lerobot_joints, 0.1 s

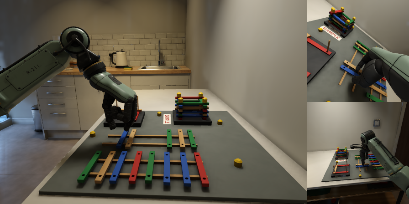R joints -28 4 119 -18 -97 29, 513 180 65, -10 1 -100, 99 -14 -10, 11, tips 19 35 149, 21 78 150, 8 53 89, -14 48 80. Torso joints 690. Base. Camera 605 -366 284, 2 96 -26, 100 -3 -2
{"j1.pos": -27.8, "j2.pos": 4.3, "j3.pos": 118.9, "j4.pos": -17.9, "j5.pos": -96.6, "j6.pos": 29.4, "grip.pos": 10, "thumb_x.pos": 19.4, "thumb_y.pos": 35.0, "thumb_z.pos": 148.9, "index_x.pos": 20.8, "index_y.pos": 77.6, "index_z.pos": 150.3, "middle_x.pos": 8.3, "middle_y.pos": 52.8, "middle_z.pos": 89.0, "ring_x.pos": -13.7, "ring_y.pos": 48.1, "ring_z.pos": 79.9, "t1.pos": 689.8, "forward.pos": 0.0, "left.pos": 0.0, "turn_left.pos": 0.0}

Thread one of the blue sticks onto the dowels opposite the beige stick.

{"j1.pos": -27.8, "j2.pos": 3.8, "j3.pos": 118.1, "j4.pos": -17.9, "j5.pos": -95.4, "j6.pos": 29.7, "grip.pos": 8, "thumb_x.pos": 19.4, "thumb_y.pos": 37.0, "thumb_z.pos": 148.9, "index_x.pos": 20.8, "index_y.pos": 75.6, "index_z.pos": 150.3, "middle_x.pos": 8.3, "middle_y.pos": 52.9, "middle_z.pos": 89.1, "ring_x.pos": -13.7, "ring_y.pos": 48.1, "ring_z.pos": 80.0, "t1.pos": 689.8, "forward.pos": -0.2, "left.pos": 0.0, "turn_left.pos": 0.0}
